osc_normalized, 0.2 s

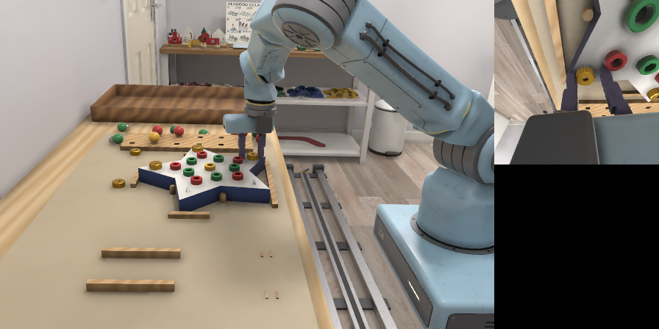R 433 -201 822, 0 0 -100, 98 20 0, 31. Base. Camera 497 737 1181, -4 -92 -38, -100 3 3

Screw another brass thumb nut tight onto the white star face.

[-0.022, -0.004, 0.062, 0.000, 0.000, 0.000, 0.13, 0.000, 0.000, 0.000]
